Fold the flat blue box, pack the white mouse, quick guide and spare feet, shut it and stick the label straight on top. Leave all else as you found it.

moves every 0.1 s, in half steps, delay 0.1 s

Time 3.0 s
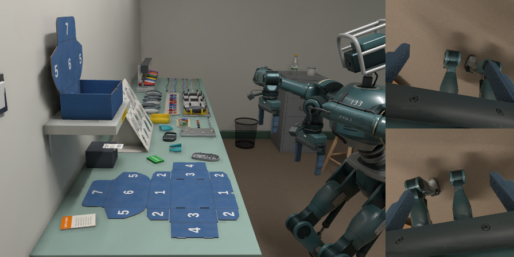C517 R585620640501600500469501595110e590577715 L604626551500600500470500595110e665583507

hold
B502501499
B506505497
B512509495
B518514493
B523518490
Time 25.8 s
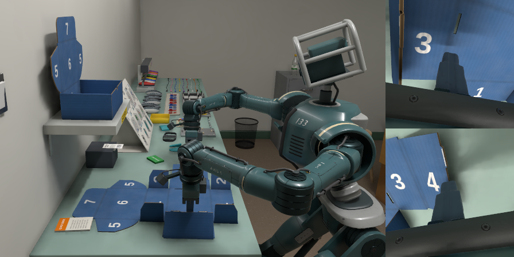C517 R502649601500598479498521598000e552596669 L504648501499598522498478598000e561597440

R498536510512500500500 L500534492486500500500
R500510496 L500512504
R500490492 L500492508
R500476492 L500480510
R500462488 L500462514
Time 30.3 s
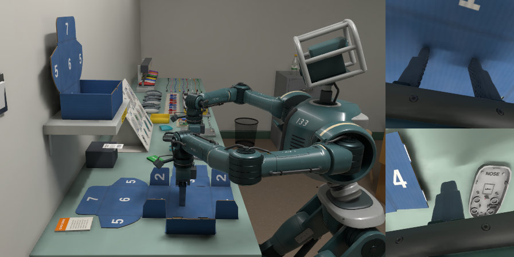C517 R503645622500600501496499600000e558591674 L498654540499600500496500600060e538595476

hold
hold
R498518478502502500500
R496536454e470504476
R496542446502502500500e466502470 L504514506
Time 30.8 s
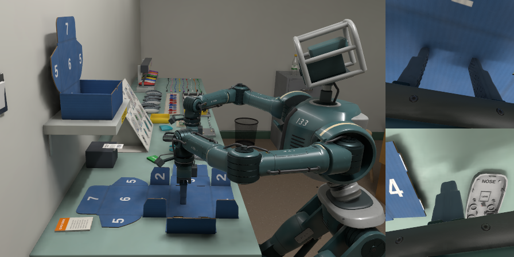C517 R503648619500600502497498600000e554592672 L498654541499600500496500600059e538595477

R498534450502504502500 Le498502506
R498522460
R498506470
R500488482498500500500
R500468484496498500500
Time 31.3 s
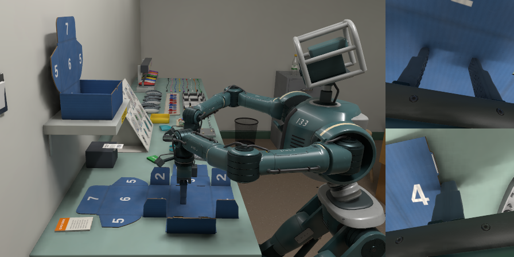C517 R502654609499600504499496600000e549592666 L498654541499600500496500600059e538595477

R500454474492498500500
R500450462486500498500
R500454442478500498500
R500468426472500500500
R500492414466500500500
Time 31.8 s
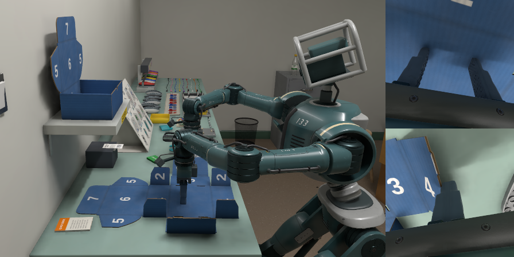C517 R503642600500600492498508600000e547589664 L498654541499600500496500600059e538595477

R500510420468500500500
R500534460
R500554500500498500500
R500564522512500500500
R498560522518500500500
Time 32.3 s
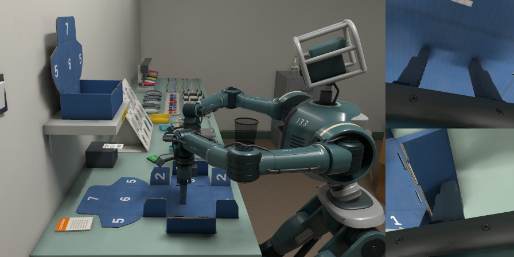C517 R503649589500598479498521598000e546595663 L498654541499600500496500600059e538595477

R498538508
R500516494506500500500
R500494490
R500480490
R500462482
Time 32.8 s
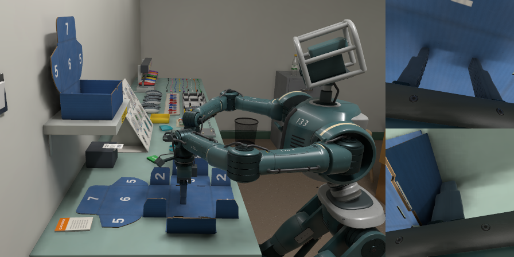C517 R503654591500599487499513599000e544595661 L498654541499600500496500600059e538595477

R500450474496498500500
R500446460490498500500
R500452450484500500500e492482488
R500460442480500500500
R500472440480498500500
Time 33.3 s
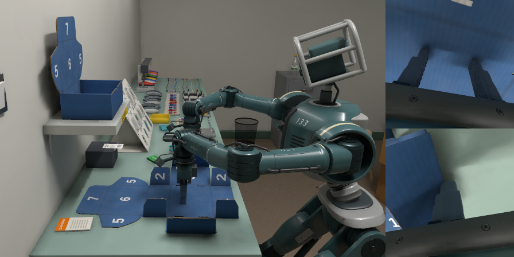C517 R503641584500598481499519598000e543590658 L498654541499600500496500600059e538595477

R500490458
hold
hold
hold
R500502536504500498500 L500488498500500498491
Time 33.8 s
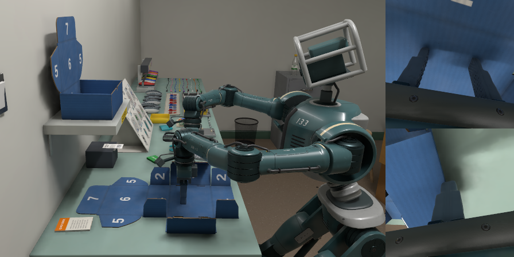C517 R503636578500597474498525597000e542590657 L498654541499600500496500600059e538595477

R500486572510500498500 L496460490500500500500
R500450568514500500500 L486424476498502500500
R506422534516500502500 L480408460500504500490
R524432486516500502500 L466418444500504498500
R546460450514500500500e482460466 L456438434500502494500
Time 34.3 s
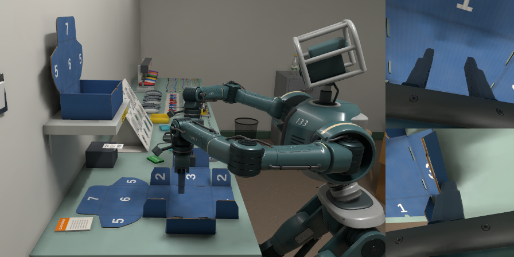C517 R504626589500599484499516599000e544583659 L495639535499600500498500600040e540587473

R560486434512500500500 L444466426500500490500
R566504434510500502540 L436490420500500490500
R566522440508500516500 L434502418498500490500
R566536450508502534500 L436502424498500492500
R566546460508502546500 L460502452
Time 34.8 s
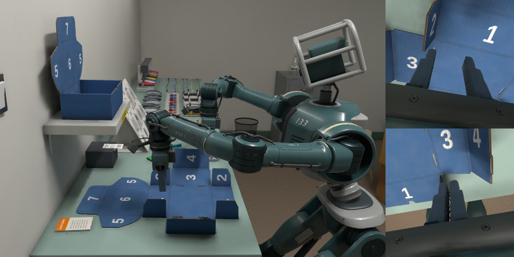C517 R520625573491599495498505600013e539577649 L479632514508600500498500600040e538586477

R560548470508500546500 L486502482
R538532482504500528500
R514512494 L498500500500500500500
hold
L500502502
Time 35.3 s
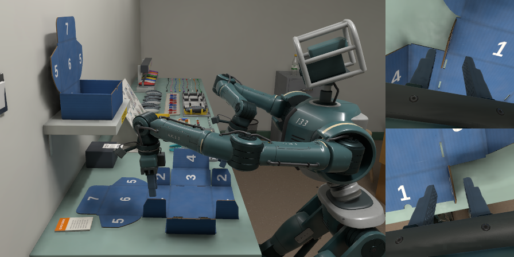C517 R531633567465594499498500600040e536575642 L476632510509600500498500600040e538587478

R500504500 L502506502
R502528496e494506492 L502530500500502494500e496508512
R504554494500502500500 L502556498500502486500
R504564494 L502568500500502484500
R502556496500500498460 L504560502500500486460
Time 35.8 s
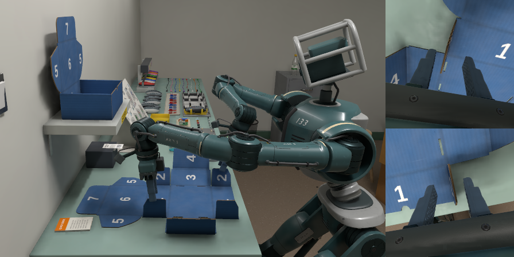C517 R531641567466594500499500600040e534579640 L476640510516599500499500600040e537591483

R502532498 L502534502
R500512498
hold
hold
hold
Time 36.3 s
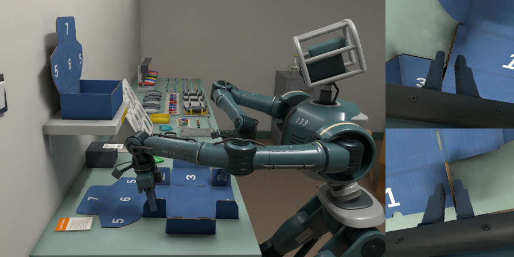C517 R531647566466594500499500600006e534582639 L476646510520598500499500600008e536593485

L500500500
hold
L500500500
hold
R500500498 L500500502
hold
R500498498500500498500
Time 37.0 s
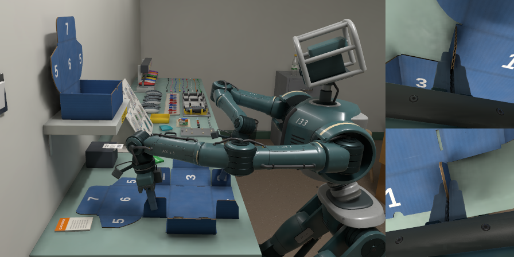C517 R531647566466594500499499600002e534582639 L476646511520598500499500600002e536593485

R494496498500500486500 L502496502500500512500
R490492500500500474500 L506492502500500526500
R488492500498500466500 L512490500500500534500
R488492500500500464500 L514492500502500534500e530484418
R486492500500500464500 L514492502502502534500
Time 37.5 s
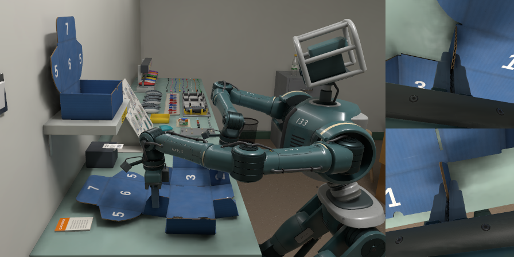C517 R529645566489599500499500600002e534583642 L478644511498600499498501600002e541591468

R486494500500502464500 L514494502500502534500
R484496500500502464500 L514494502500502534500
R484496500500500464500 L514496502500502536500
R484498500500500464500 L516496502500502534500
R484500500500500464500 L516498502500502534500
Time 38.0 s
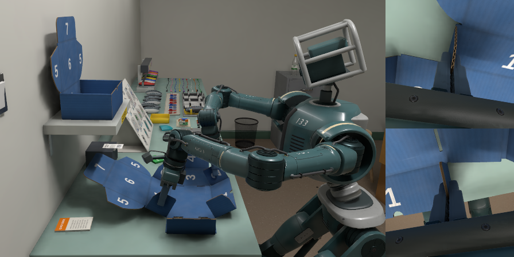C517 R525643566523597500499500600002e533588639 L482642511465594499498501600002e549589454

R484500500500500466500 L516500502500502534500
R482502500500502466500 L516500502500502532500
R482504500502500464500 L510502502500502520500
R482504498502500464500
R484506498500502466500 L502504502
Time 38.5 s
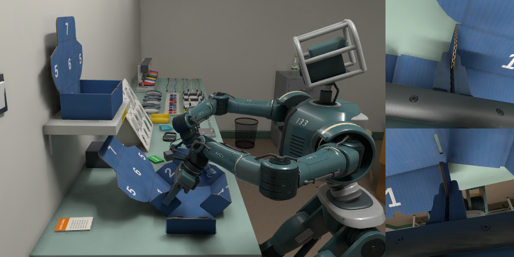C517 R521643566554584501498500600002e530594631 L485642511445584499498500600002e554591447

R484508500500502466533e492516460
R490506500500502478500e494502472
R496504500
R498500500 L500504502500502500500
hold
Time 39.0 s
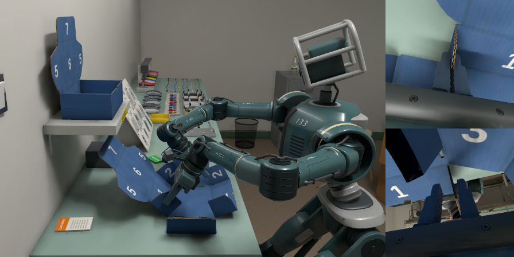C517 R519643566567574500499501600032e529596625 L485642511445584499499500600002e554591447

hold
R498498500
R476468500e496466478
R446436500502500502500e498438456
R422438500500500524500e502430462
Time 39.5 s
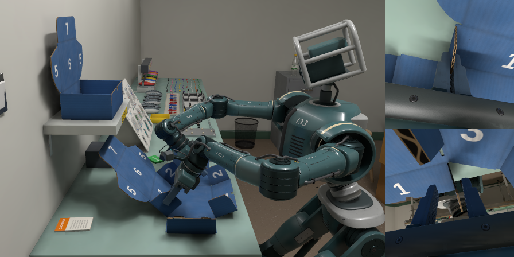C517 R513637566567575500499500600035e529589620 L485642511445584499499500600002e554591447

R408464500500500548500e506440480
R400480502500498564500
R400490502500498566500
R426514502
R458538502500500506500
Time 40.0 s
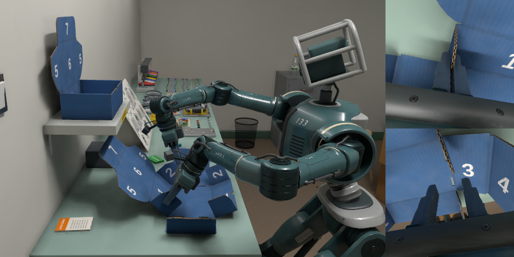C517 R490632566527596500499500600035e530578618 L485642511445584500499500600002e554591447

R484558500500500482500
R498562500500500474465
R504544498500500480500
hold
hold
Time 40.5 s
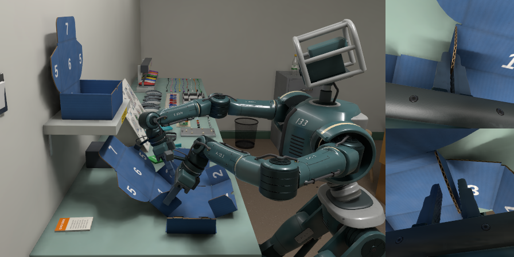C517 R488643566541591500499500600016e528589608 L485642511445584500499500600002e554591447

hold
hold
hold
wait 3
R498500498
hold
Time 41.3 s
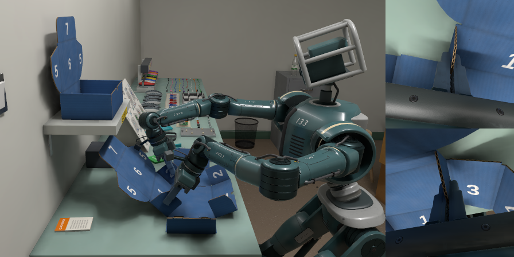C517 R488643565541591500499501600002e528589608 L485642511445584500499500600002e554591447

hold
R500500500500500500500
hold
L500504500500500500533
hold
hold
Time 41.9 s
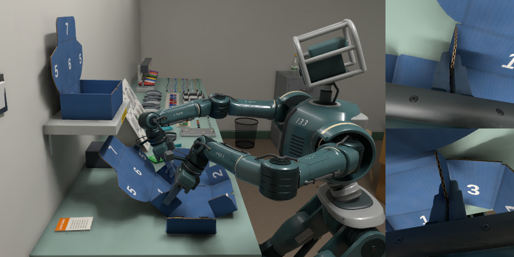C517 R488643565541591500499500600002e528589607 L485642511446584500499500600013e554591447

hold
hold
hold
R500502500500500502500 L502496500
R504504500500500514500 L520466500e508476494
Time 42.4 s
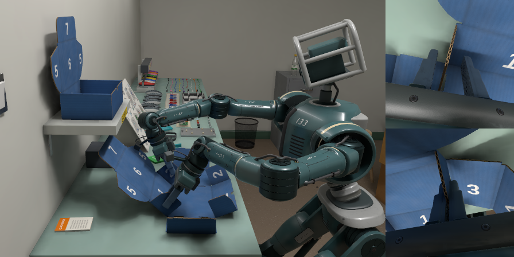C517 R488643565541591500499500600002e528589608 L485642511445584500499500600035e554591447

R510506500500500526500 L542434500498502500540
R514508500500500534500 L554434502494516496540
R516508500500500534500 L554460504490534488540
R516510500500500534500e512464554 L548482502486548484540
R514512500500498532500 L546494502484556482540
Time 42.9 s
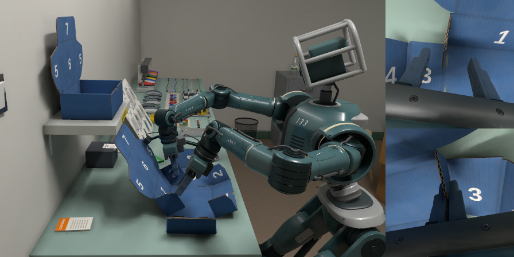C517 R491644565514599500500500600002e530580625 L498630512451587505521506598065e560584443

R514512498500498532500 L546500502482560482535
R514514498500500532500 L546500502482562480500
R514514498500500532500 L548500502482562480500
R514516498500498530500 L548502502482562482500
R514516498500498530500 L548502500482562482500e500492502
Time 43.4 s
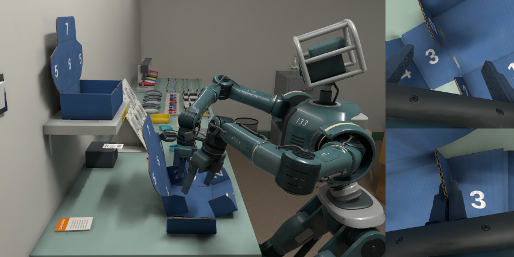C517 R494647566482598500500500600002e534574633 L511630512472595512571513569100e563583440

R512518498500498530500 L546500498482560480500e496488506
R512518498500500530500 L546500498482560480500e492488510
R510520498500500526500 L546500498482562482500
R508520498500500516500 L544504498482562482500
R506520500 L536512496482558482500
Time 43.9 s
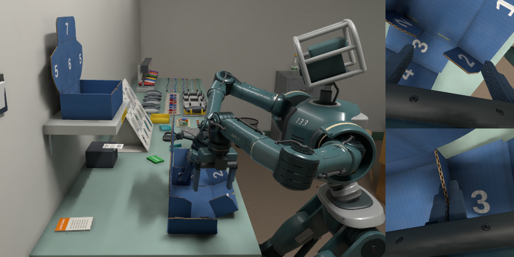C517 R496649565458591500500500600003e535571634 L523630512494600505598505518100e561581442

L522540498488538488500
R506522500500498500500 L510566498
L496556500500502498500
L482528498
L470498500500500500500
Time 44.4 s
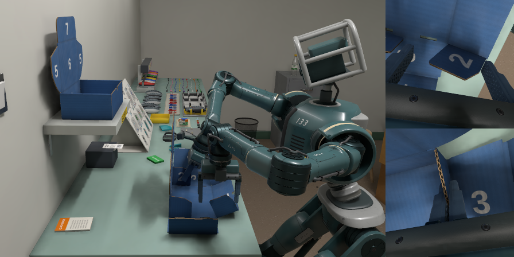C517 R496649565457590500499500600002e535571634 L525641511501600500600499501101e558586444

L458482500e490488512
L448478500e488484516
L444484498
L444492498
L442498498
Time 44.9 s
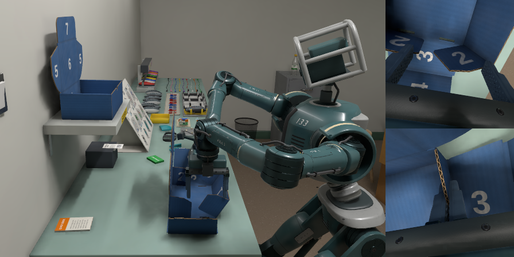C517 R496649565456590500500500600002e535571634 L514636511502600500600498501100e554584449

L442506498
L446510500500500504480
L464510500
L482512500
L492512502
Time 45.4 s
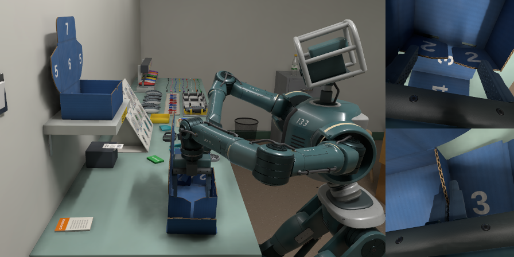C517 R496649565456590500500500600002e535571634 L504636511500600500600500500081e551584453

hold
hold
R504516500500498496528
R508506500
R514470500
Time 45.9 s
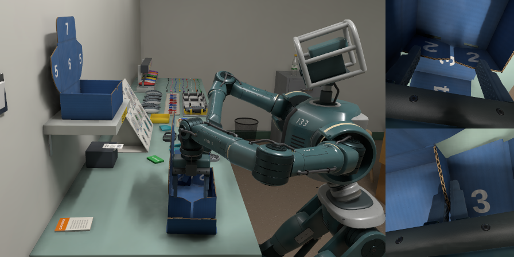C517 R497650565457590500499500600014e535572634 L504636511500600499600500501081e551584453

R522426500500500500486e522452516
R528412506498500496500
R528416516496500490500
R522434538490498472500
R516450558484496454500
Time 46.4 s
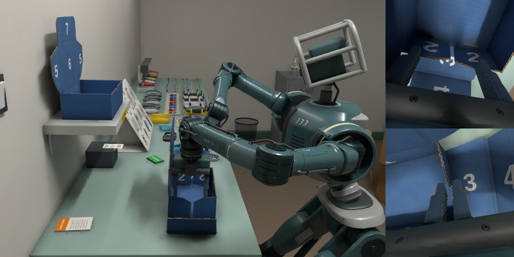C517 R504630569466594496498504600001e542563644 L504636511499600500600501501081e551584453

R512464572480496444500
R510470576478496446500
R502482580478496466500
R494496586480498488500
R490514586480500498500
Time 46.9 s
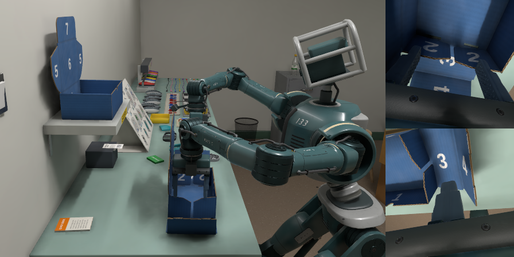C517 R506623590500597476499524597000e551573664 L504636511499600499600501501081e551584453

R490530580478500500500e554542564
R494554562476500500500
R496568542478500500500
R498550520486500500500
R498520506
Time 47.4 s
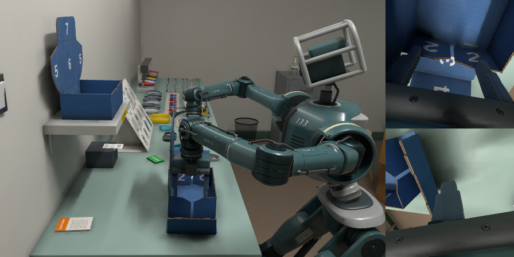C517 R504635605500591458499542591000e562584677 L504636511500600499600500501081e551584453

hold
hold
R500534476490500498500
R500568450480500498500
R500584440476500498500
